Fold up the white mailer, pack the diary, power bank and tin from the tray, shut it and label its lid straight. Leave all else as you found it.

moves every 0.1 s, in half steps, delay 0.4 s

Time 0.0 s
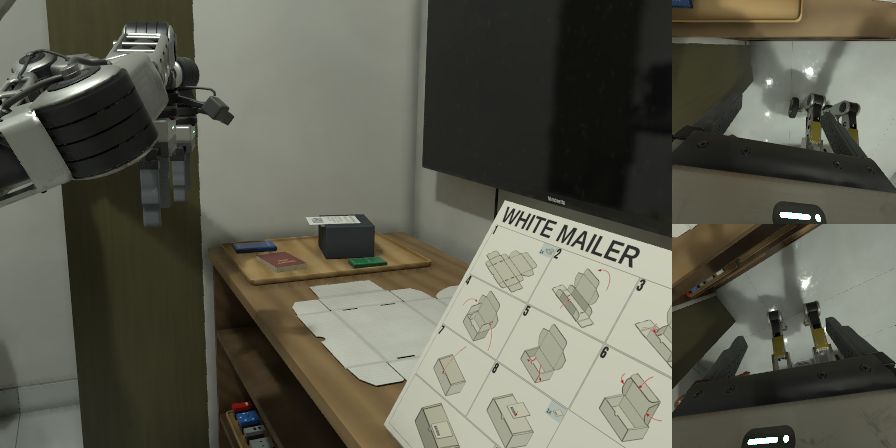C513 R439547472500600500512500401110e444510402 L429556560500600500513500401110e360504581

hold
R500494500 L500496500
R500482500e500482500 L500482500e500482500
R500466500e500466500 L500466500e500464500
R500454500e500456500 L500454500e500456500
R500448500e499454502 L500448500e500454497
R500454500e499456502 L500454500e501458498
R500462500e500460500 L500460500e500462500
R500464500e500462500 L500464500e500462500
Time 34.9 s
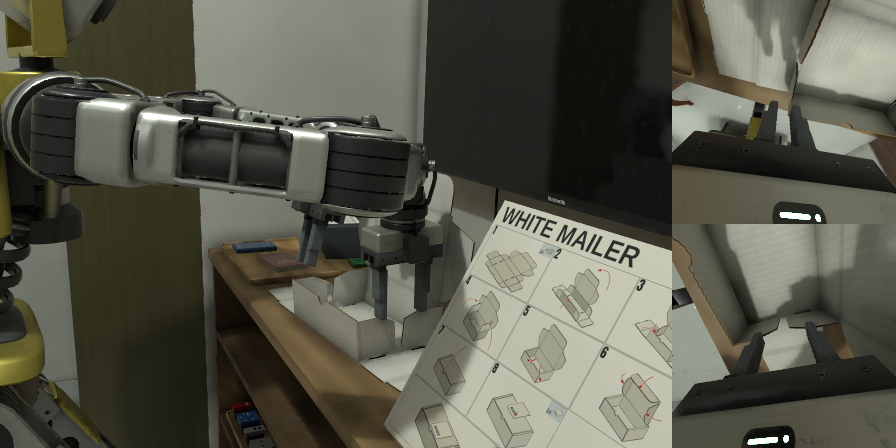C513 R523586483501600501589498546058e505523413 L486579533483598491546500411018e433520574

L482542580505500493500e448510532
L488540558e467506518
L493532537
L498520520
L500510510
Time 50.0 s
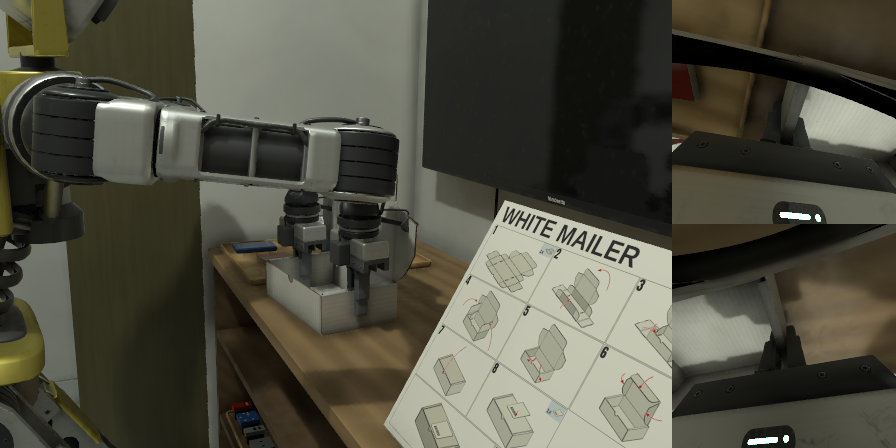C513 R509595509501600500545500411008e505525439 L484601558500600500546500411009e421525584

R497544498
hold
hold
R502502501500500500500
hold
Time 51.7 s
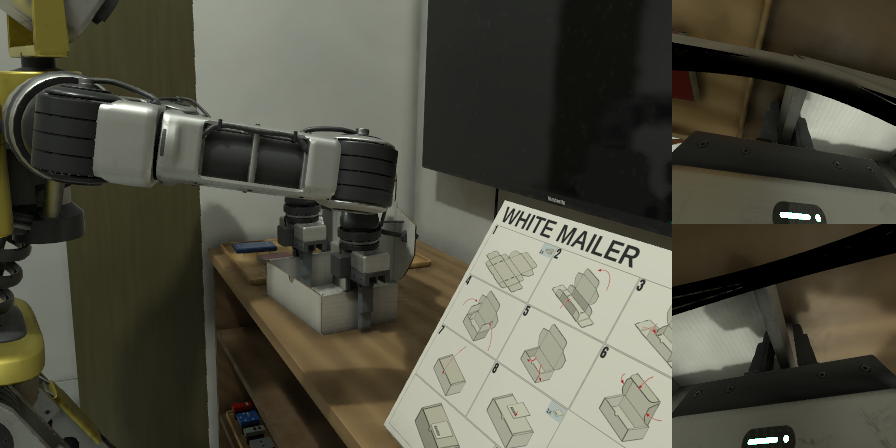C513 R509600509501600500546500411026e504528439 L484601558500600500546500411026e420525585

R497478498 L500458500
R497450498500500503500 L500430497
R498420499 L500408497500500500503
R498406489500498500500 L495402507500504500500
R494410471 L487406522499510502505
R486432448e505460445 L477418543499518502500e464456519
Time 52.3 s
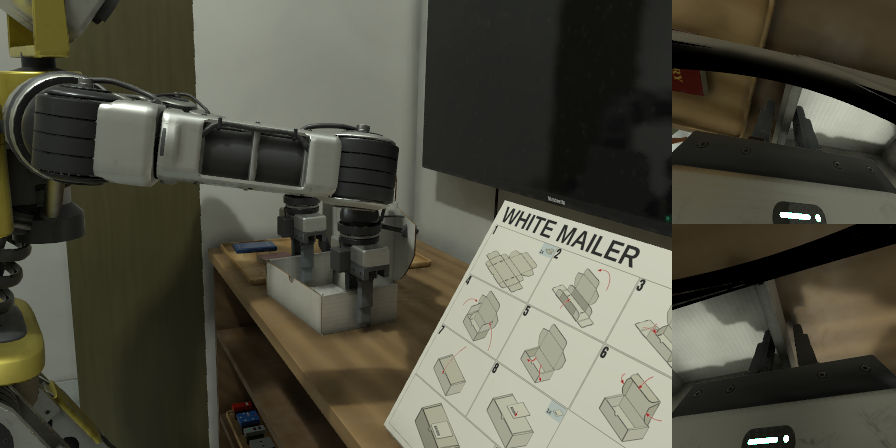C513 R509595509500600500545500411026e505525438 L484592558500600500546500411026e419521586

R477460422 L467432563500528500510
R473478407 L460450563500542500500
R473482404 L458466549499556502511
R474486415 L460484528497564500500
R481490434 L466502510498566499511
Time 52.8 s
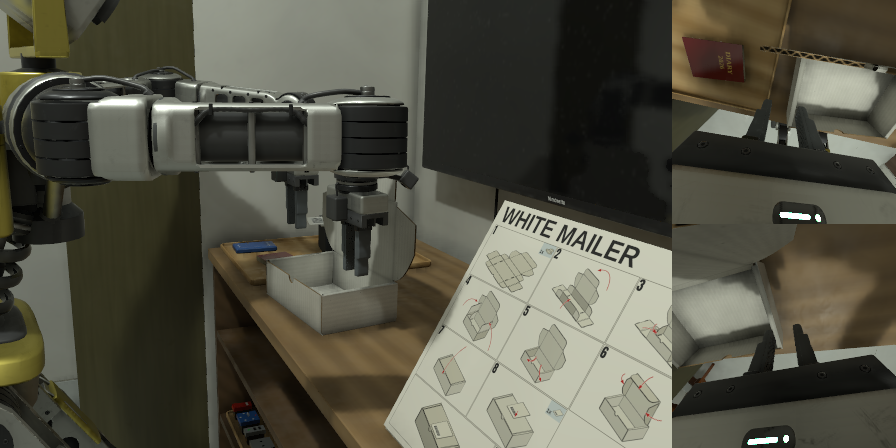C513 R506574498500600500546500411026e506515426 L480568567501600500533500406044e411510591

R489494460 L468516514498566499500
R497498483 L467522533499568502511e466504510
R500500497 L466530557500568503500
L471536575503568502509
L492546573503566500500
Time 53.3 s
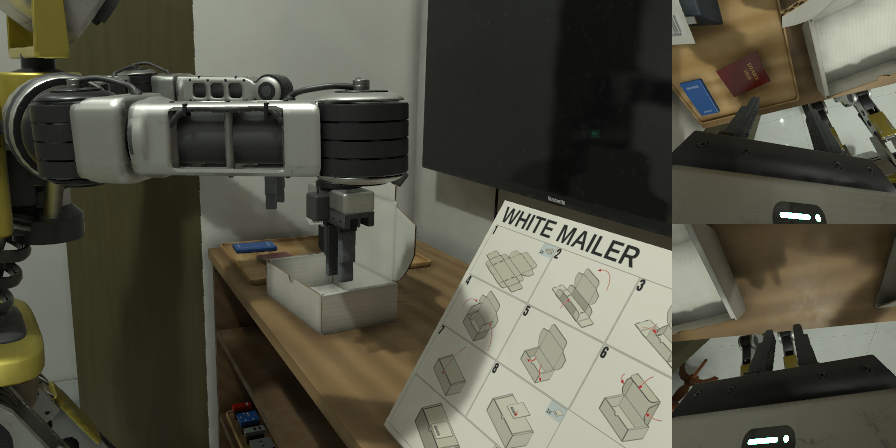C513 R500571478500600501546500411026e503514406 L469565575501600498475498403066e399511595

L525556562501562498504
L542556545501552498500
L545546527502536497500
L531528512502520497500
L515510503501508498500
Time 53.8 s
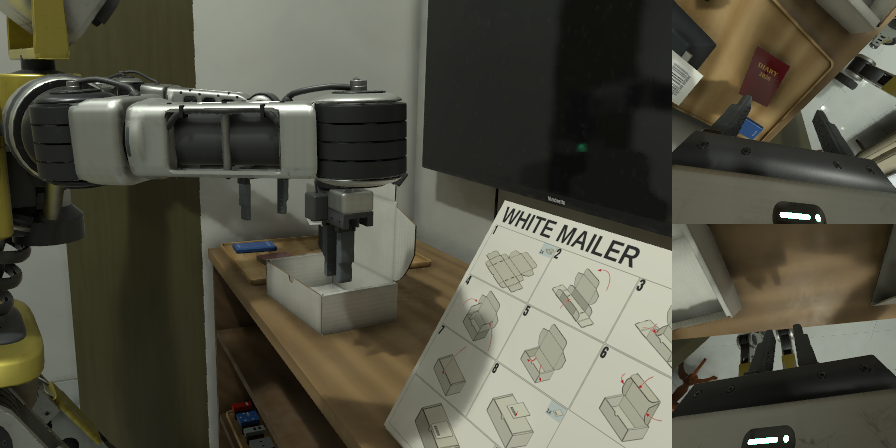C513 R500570477500600500546500411026e503514405 L466576593499600499423499437090e395515597

hold
hold
hold
hold
hold
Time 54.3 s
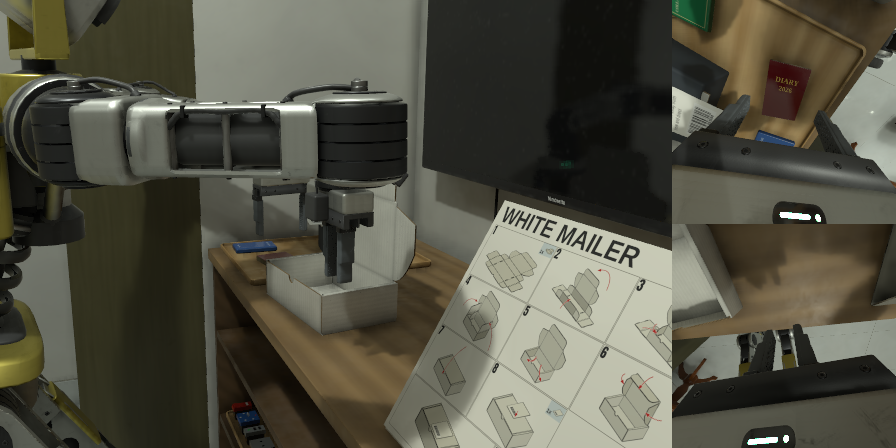C513 R500571477500600500546500411026e503514405 L472583596500600500412500452090e401518595

R502500501 L499498502
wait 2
L498504499
L498526499500496500500
L497548500500492500500e501514498
L497558500500492500500e507516497
L496558499500494500500
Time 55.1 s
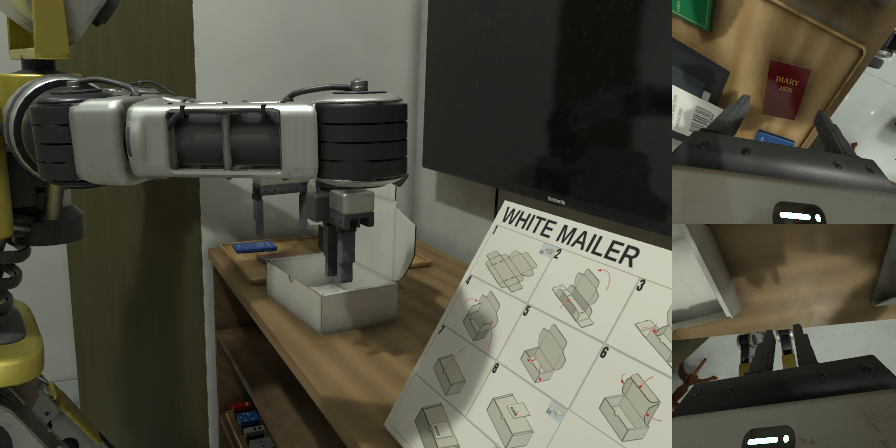C513 R500571478500600500546500411026e503514406 L472583597500600500412500452090e401518595

L498550499
L500536500
L500520500
L500510500
hold
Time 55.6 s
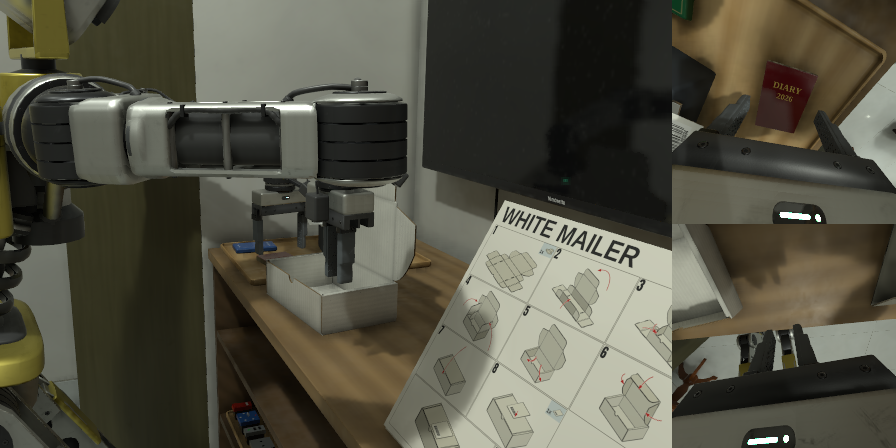C513 R500571478500600500546500411026e503514406 L471596596500600500415500447090e402523594

hold
L500500500500500500464
hold
hold
hold
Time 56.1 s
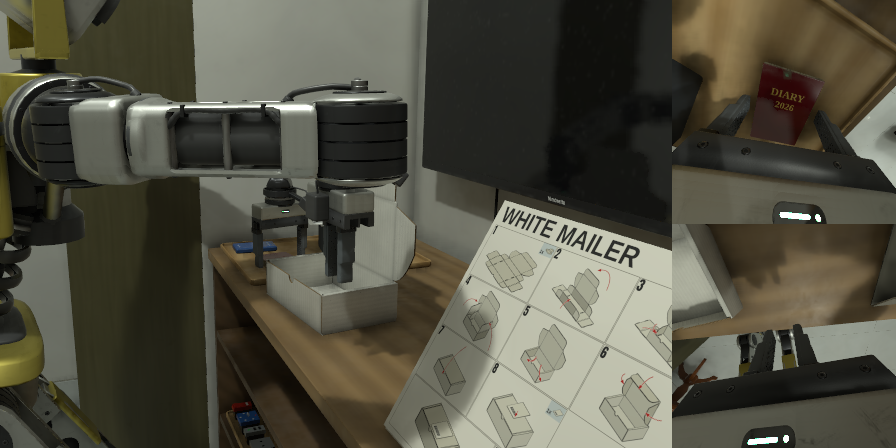C513 R500571478500600500546500411026e503514406 L472600597500600500415500447090e402525594

L500496500
L500478500
L500458500
L500452500
L500458500
L500474500
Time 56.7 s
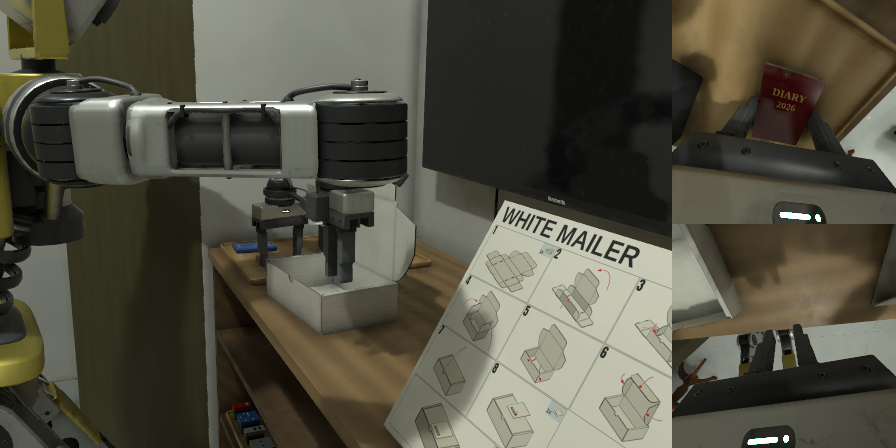C513 R500571478500600500546500411026e503514406 L471599597500600500415500447069e402524594

hold
hold
hold
L496490475498488499500
L492478445500474497500
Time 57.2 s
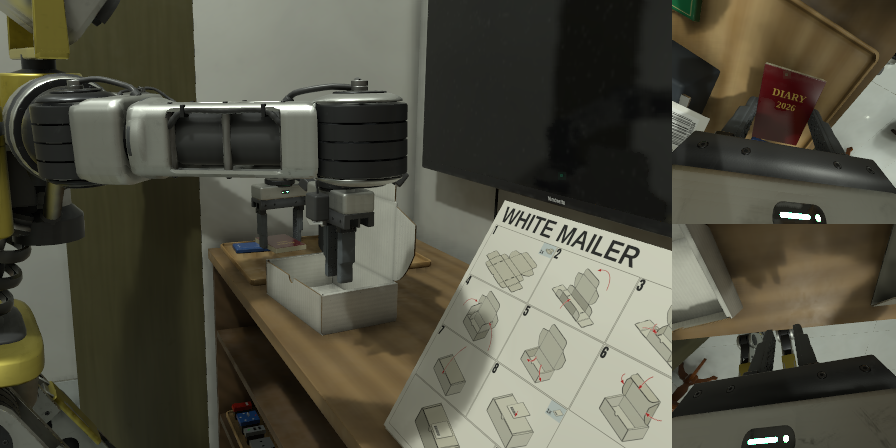C513 R500571478500600500546500411026e503514406 L471590597500600500415500447069e401521595

L496464426500460497500e496482502
L503458414498450499500e508476499
L512456408499442502500e530478492
L519458408499438504500e546482484
L526464405499440504500e555482478
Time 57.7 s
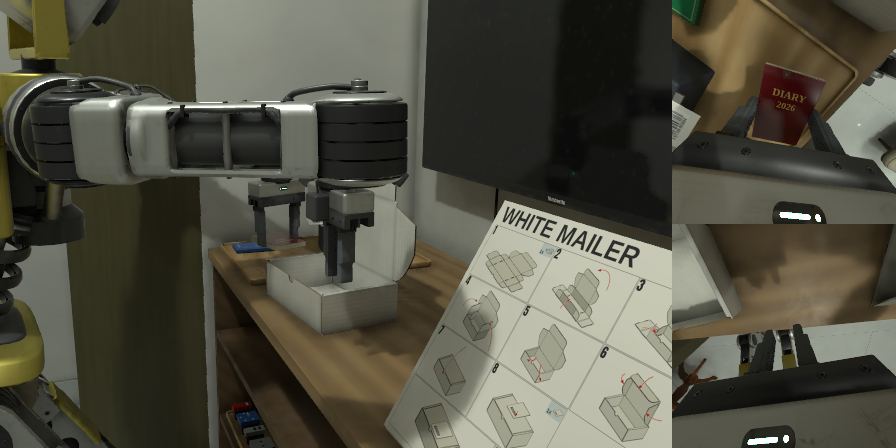C513 R500570478500600500546500411026e503514406 L471585586502600500427501432069e399519596

L525480403499444504500
L527498401500448503500
L528510399499452502500
L528518402498456503500
L533520406498458503500e567510452
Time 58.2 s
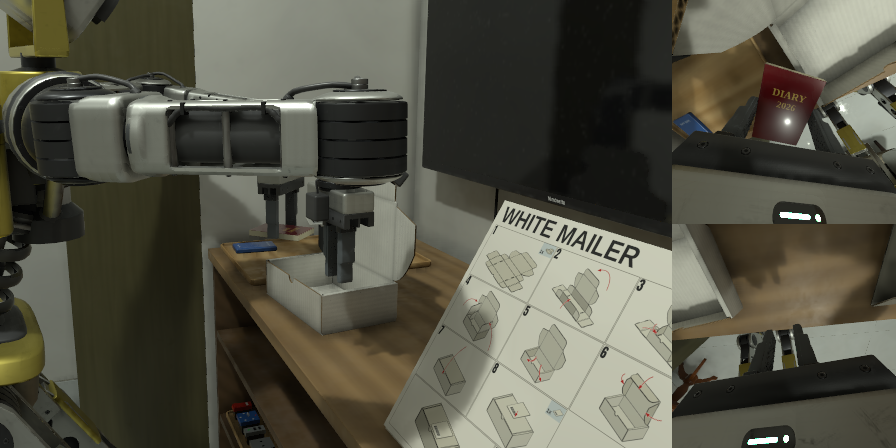C513 R500571478500600500546500411026e503514406 L476575560499600500473500404069e411514591

L544516408500456500500e566506442
L557508417501454498500e567504434
L573498442501454496500
L582498465502458494500
L559530483501472496500
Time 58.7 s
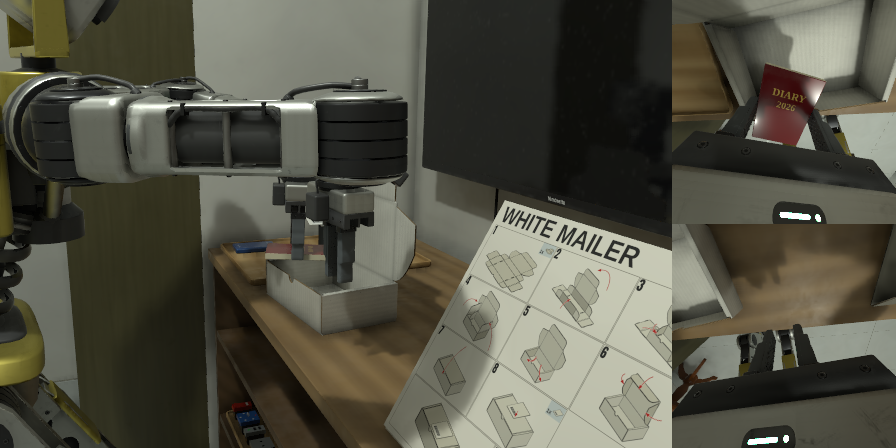C513 R500571478500600500546500411026e503514406 L485579534497600499516500401069e430516577

L531564495500488497500
L510578503500496497500
L503574502
L500558500e500524493
L500540500
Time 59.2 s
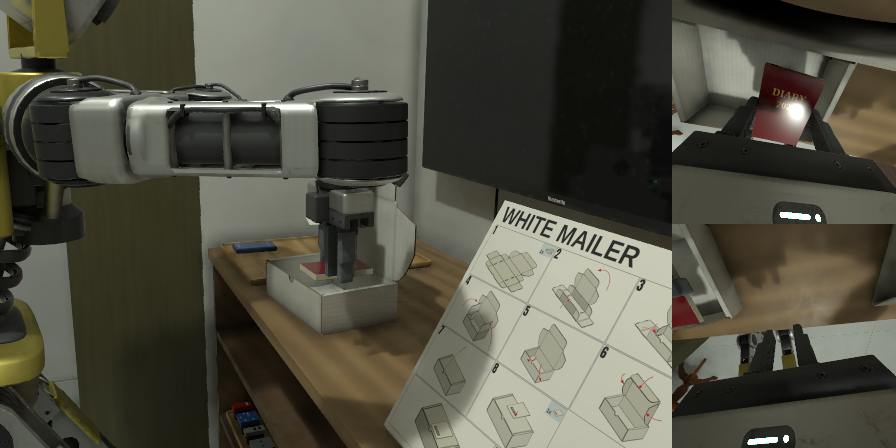C513 R500571478500600500546500411026e503514406 L501586524499600500545500411069e442521563

L500520500
L499510502500500500510
hold
hold
hold
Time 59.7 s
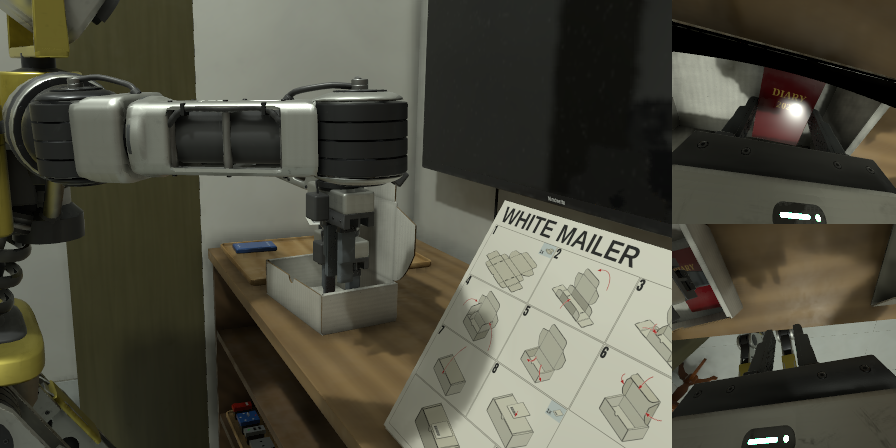C513 R500571478500600500546500411026e503514406 L502600524500600500546500411069e442528561

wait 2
L502470501
L502438501
L500414500
L495404504
L479418529e479452536
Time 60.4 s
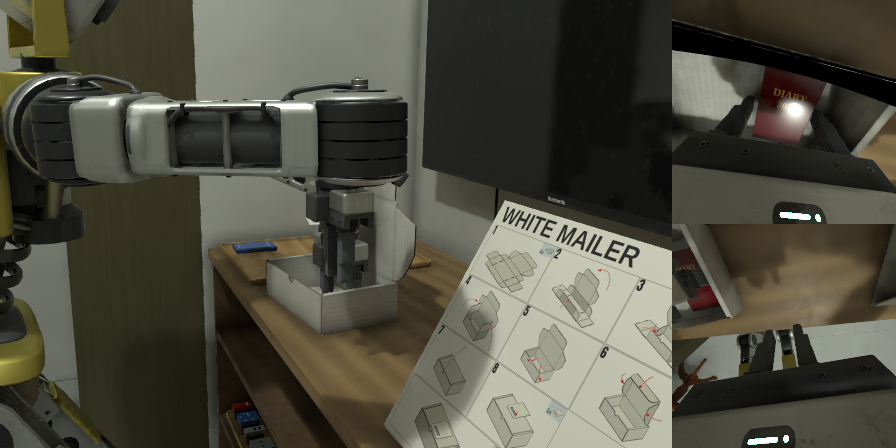C513 R500571478500600500546500411026e503514406 L502598524500600500546500411079e442527561

L459446557502502501497e459462557
Re500498500 L447476580502504501500e444480568
L448494590499504502500e436494569
L449500596499504502500e432500564
L451498596500504500500e429500558
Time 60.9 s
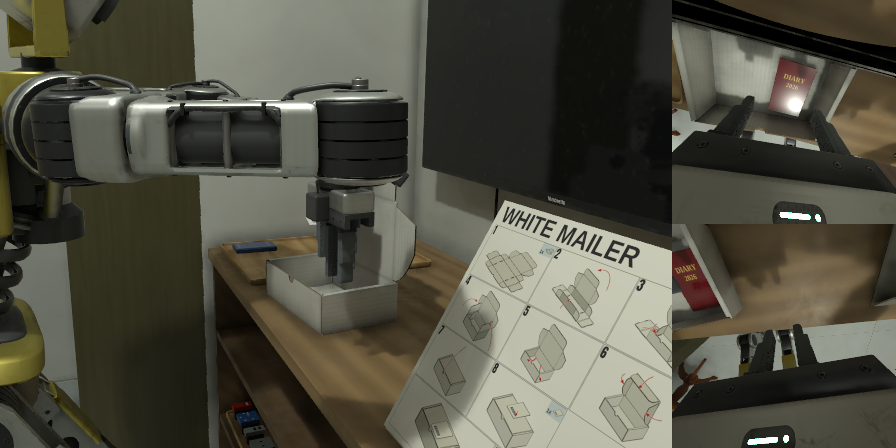C513 R500570478500600500546500411026e503513406 L497577531500600500545500411076e437515570

R500500500 L453500597499504502500e431496549
L455498598500504503497
L455498598
L453500599500504500500
L453504599500504500500
